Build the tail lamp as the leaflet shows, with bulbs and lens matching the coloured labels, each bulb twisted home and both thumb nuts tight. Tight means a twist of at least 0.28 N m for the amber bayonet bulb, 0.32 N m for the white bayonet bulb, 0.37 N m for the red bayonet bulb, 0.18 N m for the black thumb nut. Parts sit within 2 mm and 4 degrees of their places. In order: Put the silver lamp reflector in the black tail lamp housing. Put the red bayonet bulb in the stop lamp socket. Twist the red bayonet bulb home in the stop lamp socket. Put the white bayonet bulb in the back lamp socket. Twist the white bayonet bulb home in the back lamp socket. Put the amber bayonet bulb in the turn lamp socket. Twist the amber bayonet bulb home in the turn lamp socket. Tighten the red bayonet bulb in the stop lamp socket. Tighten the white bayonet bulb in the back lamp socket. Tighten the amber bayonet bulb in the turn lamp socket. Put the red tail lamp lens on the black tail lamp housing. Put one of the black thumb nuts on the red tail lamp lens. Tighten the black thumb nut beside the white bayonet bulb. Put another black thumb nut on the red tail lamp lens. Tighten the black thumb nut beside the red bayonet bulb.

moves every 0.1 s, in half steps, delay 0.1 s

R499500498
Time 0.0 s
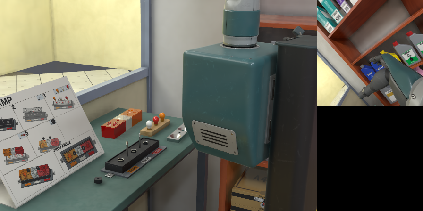C518 R598564611443510581578475558096t515488623i521606624m504606625r487607622l472604602e596637515

Rm500498500
Ri498500500m500481499r500489501l500498501
R497498499i496500500m500456485r500458494l502476507
Ri495500500m502444462r502436467l506446496
Rm502458456r503448447l507438468
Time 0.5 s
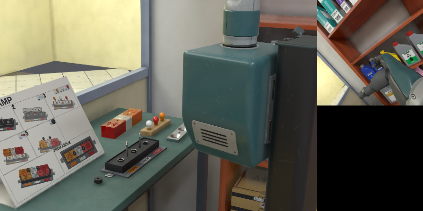C518 R598564611443510581578475558087t515488623i518605624m504574618r487579621l473590608e596637515

Ri498500500m502481468r502475456l504461454
Rl502488462
Rm500499493
Rm500500495r500501495l501501494
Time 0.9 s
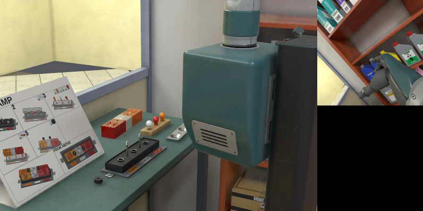C518 R598564611443510581578475558072t515488623i516605624m506543579r490539571l478539563e596637516

R499494498r500500498l500500498
R499480498r500500498e500482500
R497464499r500500498e499464498
R496452497r500500498e501454502
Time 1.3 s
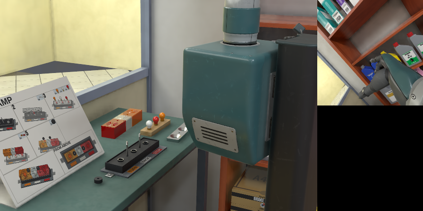C518 R598560611443510581578475558072t515488623i516605624m506544574r490539568l478539560e596636516

R498448496r500501499e507454510
R499452498r500501499e505456506
R497456499e503458501
R497462499e498460496
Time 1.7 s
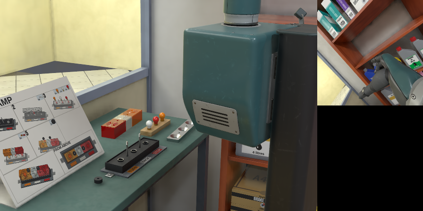C518 R598550611443510581578475558072t515488623i516605624m506544574r490540566l478539560e597626517

R498472496e491466487
hold
hold
R498500501
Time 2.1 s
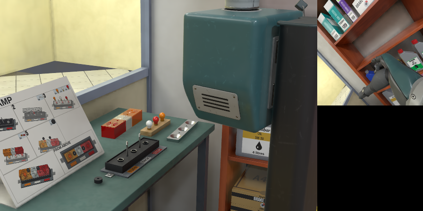C518 R598546610443510581578475558072t515488623i516605624m506544574r490540566l478539560e595619515

hold
hold
hold
R496500500
R492500506501498497500
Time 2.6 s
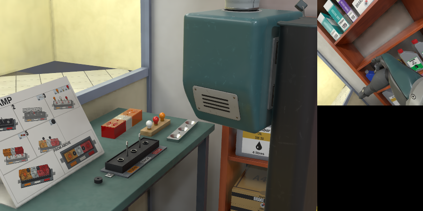C518 R598546611443510581578475558072t515488623i516605624m506544574r490540566l478539560e596619516

R485502515502496495500
R478504523500494491500
R471506531501494488500
R463506537502492486500
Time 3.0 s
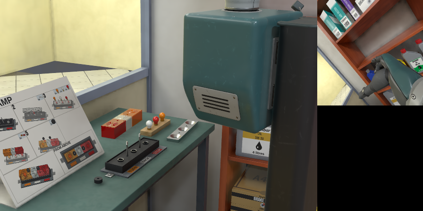C518 R595546614441511580575472560072t515488623i516605624m506544574r490540566l478539560e596619517

R452508543501490484500e497496533
R444510547501490481500e494496537
R433512553503488476500e498494539
R425516555504486473500e503492541
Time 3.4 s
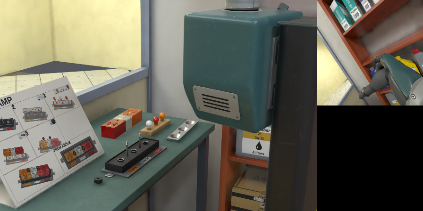C518 R585548623437518576567463564072t515488623i516605624m506544574r490540566l478539560e596618524

R415518558504486469500e503490544
R405522556507484465500e502486546
R394524553508482460500e502484546
R386530550509482457500
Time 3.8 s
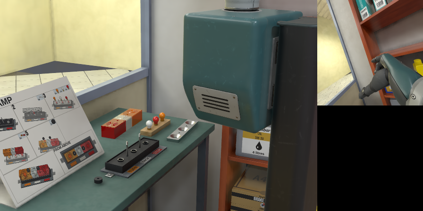C518 R567553636435530570549447569072t515488623i516605624m506544574r490540566l478539560e596616533

R379536545511482452500
R375544538515482447500
R374550532518480443500e501478549
R377560524520480440500e501476549
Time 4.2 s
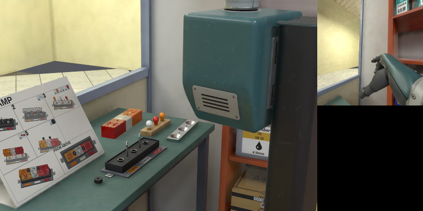C518 R541562646440548565517429568072t515488623i516605624m506544574r490540566l478539560e596612544

R379568515522480439500
R387574507526478437500
R396580500526476437500
R407584494524474438500
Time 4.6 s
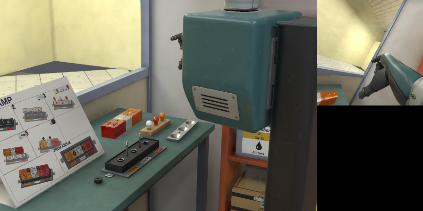C518 R515577651456561566472421554072t515488623i516605624m506544574r490540566l478539560e595607554

R418582491521474444500
R432580486514474450500
R446578483506474456500e512444553
R463574485498478462500e512438553
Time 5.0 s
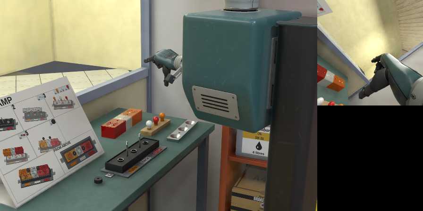C518 R498596650471566569432435534072t515488623i516605624m506544574r490540566l478539560e595599564

R484570490494484467500e512438548
R502564495489488470500e511440544
R520560499488494472500e511440539
R534556505488498472500e513440534
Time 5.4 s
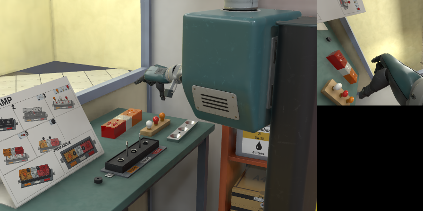C518 R493612648481575564414456525072t515488623i516605624m506544574r490540566l478539560e597587574

R548552509488502472500e512444528
R557546513488504477500e514448522
R564540514489506479500e514452518
R567534517492508480500e514458513
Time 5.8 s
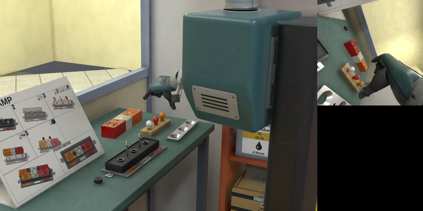C518 R503624651497582557407476529072t515488623i516605624m506544574r490540566l478539560e600575580

R565528516493508481500e512464510
R563524512493508483500e511468508
R557518509494508485500e508472507
R549514508494506489500e508480503
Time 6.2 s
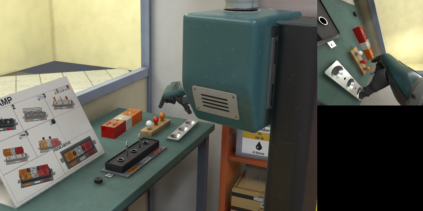C518 R518631654512584552407492535072t515488623i516605624m506544574r490540566l478539560e603567582

R539510506495506491500e505486502
R529508503e502488504
R516502501500502496500e501494502
R508498498
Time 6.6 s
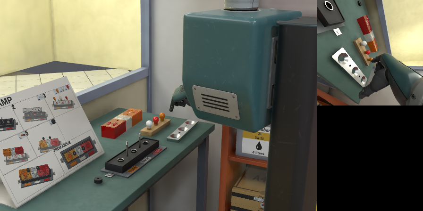C518 R527634657520585549408499539072t515488623i516605624m506544574r490540566l478539560e605563583

hold
hold
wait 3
R499498494
hold
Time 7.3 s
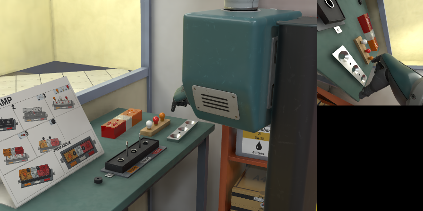C518 R528634657521585549408500540072t515488623i516605624m506544574r490540566l478539560e605562583

hold
hold
R496508502500502500500t500504501i500496501
R493518508t500510501i500491501
R489524510t500511501i500489501
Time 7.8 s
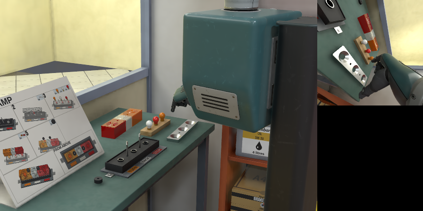C518 R528635657521585549408500540071t515488623i516604624m506544574r490540566l478539560e605563583

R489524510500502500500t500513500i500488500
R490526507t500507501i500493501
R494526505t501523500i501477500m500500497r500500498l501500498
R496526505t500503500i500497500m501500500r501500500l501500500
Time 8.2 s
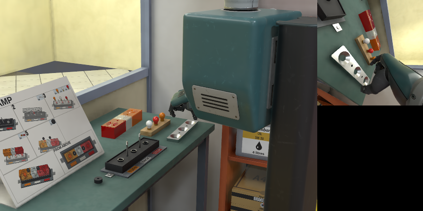C518 R526641660522585548409500541049t515503624i516590625m506544574r490540566l478539560e600568583

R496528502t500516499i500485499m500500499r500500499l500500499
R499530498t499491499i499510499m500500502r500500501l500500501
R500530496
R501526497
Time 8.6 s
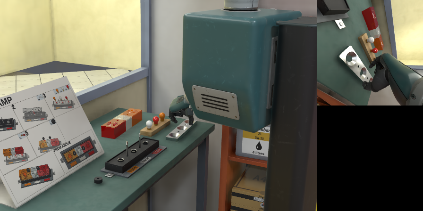C518 R525648661522585548409500541030t515515625i516578625m506544573r490540565l479539559e597572583

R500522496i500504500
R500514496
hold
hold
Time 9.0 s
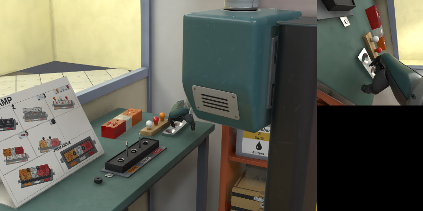C518 R525652661522585548409500541046t515505624i514588625m506544574r490540566l479539560e595575582

hold
R501490497i502500501
R500474504
R492468529
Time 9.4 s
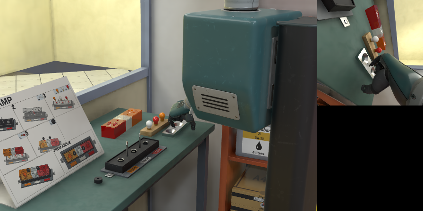C518 R525651661522585548409500541046t515505624i515588626m506544574r490540566l479539560e596574582

R485476549
R481498555
R484514547i499500499
R491522525
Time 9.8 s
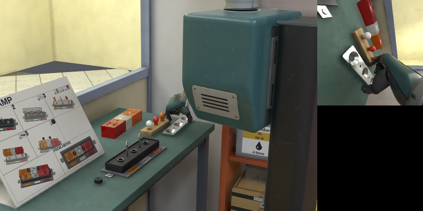C518 R522649672522585548409500541046t515505624i516588626m506544574r490540566l479539560e588573585

R498522505
R503514496i500501500
hold
R500500496i500503500
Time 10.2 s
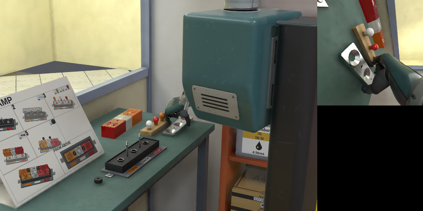C518 R521653674522585548409500541045t515505624i515587625m506544574r490540566l479539560e582576586

hold
Rt500504500i500497500
R497502495t500509500i500491500
R497506495t500513500i500488500
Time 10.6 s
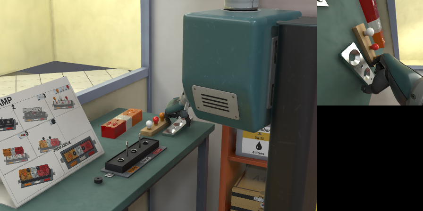C518 R521653674522585548409500541043t515507624i515586625m506544574r490540566l479539560e582576586

R500506496t500512500i500488500
R499504494t500510500
Rt501500500i501497500
Rt502507499i502491498m500500498r500500498l500500498
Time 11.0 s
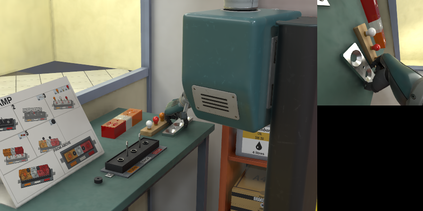C518 R521654674522585548409500541029t514516624i514576625m506544574r490540566l479539560e581577585

Rt502514498i502483497m500500497r500500497
Rt502517497i502482496m500500497l501500497
Rt502519497i502481496m500500497r500500497l501501497
R502496495t502520497m500500497r500500497
R502478495m500500497l501501498
R501456497m500500497r500500497l500500498
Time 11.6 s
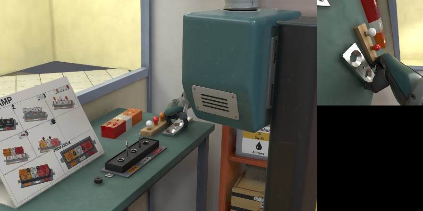C518 R521654674522585548409500541028t515516624i515574625m506544570r490540562l479540556e581577585

R500426496
R497408490m500500497r500501497l500500498
R485408472500502500500
R471420448m500500497r500501498l500501498
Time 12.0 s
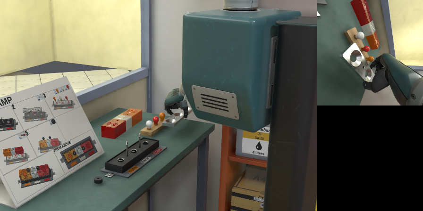C518 R521641673522585548409500541028t515516624i515574625m506544567r490540559l479540553e588571587

R459444426500502500500e522482500
R454468411500502500500e513490500
R449486407500502500500m500501499r499501499l500501499
R448494405500502500500
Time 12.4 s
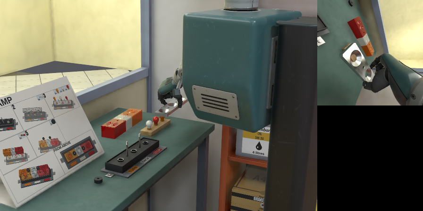C518 R513628659523585548410500543028t515516624i515574625m506544564r490541557l478541552e594566587

R448498405500502500500
R450500404500504500500
R448500405
R448498405499502498500
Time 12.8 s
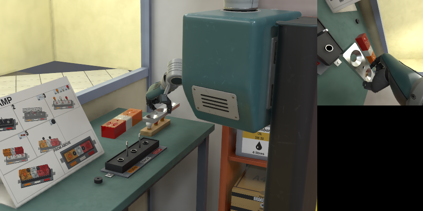C518 R502628639523585548410500545028t515516624i515574625m506545563r490542556l478542551e592570586

R448498405499502498500
R447498403500502500500e455530496
R447500403500502500500e450530495
R449498407500502500500
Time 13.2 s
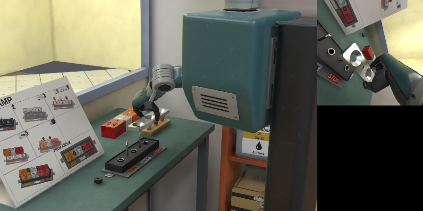C518 R491628618524585547411500546028t515516624i515574625m506545563r490542556l478542551e583577585

R454502411
R458504420500502500500
R471510445
R484516470
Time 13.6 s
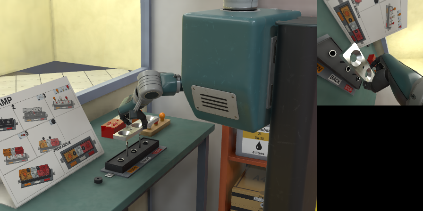C518 R481628600525585546412500547028t515516624i515574625m506545563r490542556l478542551e572585582

hold
R500502496
hold
R498498496
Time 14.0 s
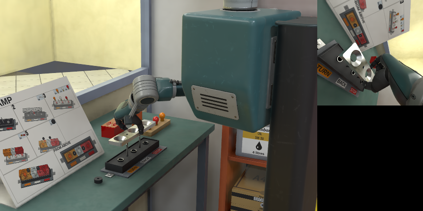C518 R479631596525585546412500548028t515516624i515574625m506545563r490542556l478542551e569587580

hold
R499504498
R498508501499500498500
R498510501
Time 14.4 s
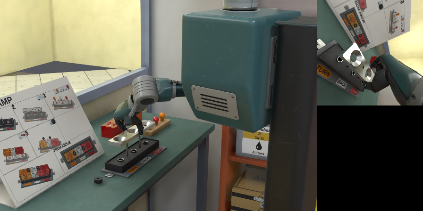C518 R479632596525585546412500548028t515516624i515574625m506545563r490542556l478542551e569588580

R498510501499500498500
R500510500
R502510499
R501522497
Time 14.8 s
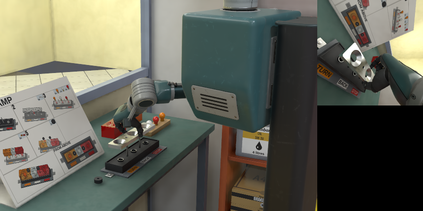C518 R479634597526585545412502548028t515516624i515574625m506545563r490542556l478542551e569588580

R500534496
R500540496e497508495
R500540496
R499530498
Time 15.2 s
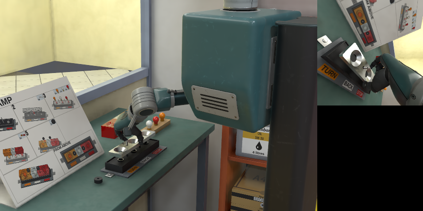C518 R479642597526585545412502548028t515516624i515574625m506545563r490542556l478542551e569590579

R501520497
R501514497
R500514496
hold
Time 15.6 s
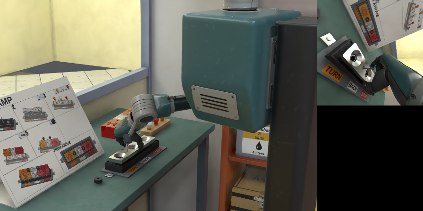C518 R479646597526585545412502548028t515516624i515574625m506545563r490542556l478542551e568592577

hold
R499502498
hold
R501498497500500500500
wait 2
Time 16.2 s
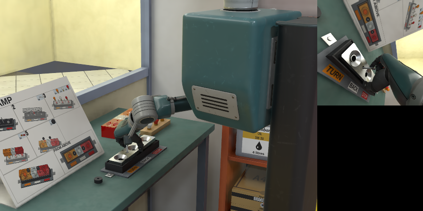C518 R479647597526585546412501548029t515516624i515574625m506545563r490542556l478542551e568592577

hold
R499500498t501517497i502484497r500501500
Rt500507499i501493499
R499502498t500499500i500501500r500499500
Rt500499500r500499500
R501502497t500499500i500502500
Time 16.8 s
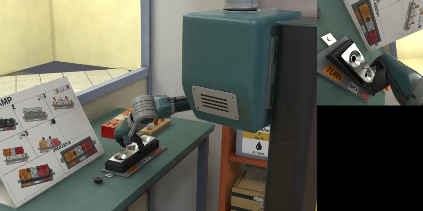C518 R478647597526585546412501548031t515513624i514574625m506545563r490542556l478542551e568592577

Rt500499500i500503500
Rt500497500i500506500m500500501l500500501
Rt500493500i501512501m500499505r500498503l500499501
Rt500496500m500498507r500499506l501498505
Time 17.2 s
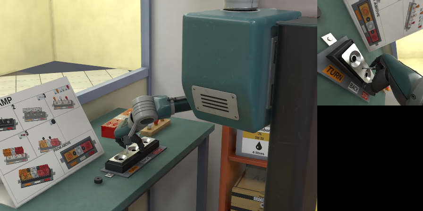C518 R478647597526585546412501548035t515511624i514579625m506545564r490541556l478542551e568592577

Ri501505500m500499507r500499505l500499503
Rm500500506l501499506
Ri500499500r500500502
Rr500500502l501499504
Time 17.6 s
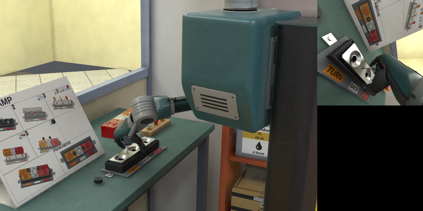C518 R478647597526585545412501548042t515508624i515586625m506543572r490540562l478540556e568592577

R499482498m500500501r500500502
R499460498m500500501r500500502
R501438497r500500502
R501424497
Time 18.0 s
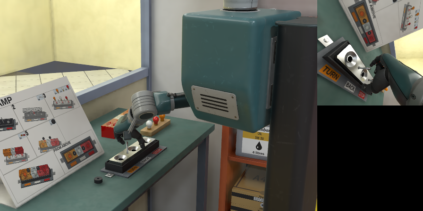C518 R478642597526585546412501548041t515508624i515585626m506543574r490540565l479539559e569591578

R499430498
R501450497
R501474497
R501490497
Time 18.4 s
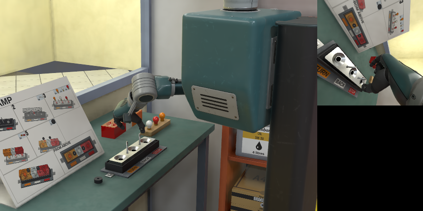C518 R479629597526585546412501548041t515508624i515585626m506543574r490540566l479539559e569587581

hold
hold
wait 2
B501498500
B507492500
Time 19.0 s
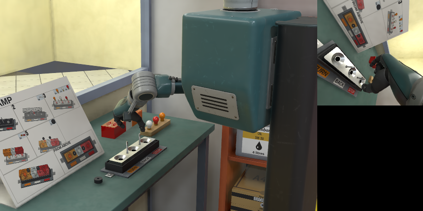C518 R479628597526585546412501548041t515508624i515585626m506543574r490540566l479539559e569587581

B515482501
R499502503 B524471501
B530462502
B535456502
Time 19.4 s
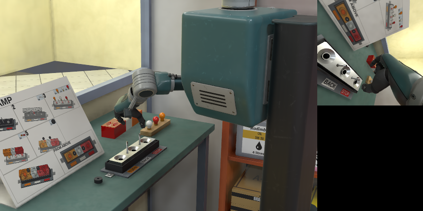C518 R479628608526585546412501547041t515508624i515585626m506543574r490540566l479539559e569587590

B537454502
B536456502
B532460502
B527466501
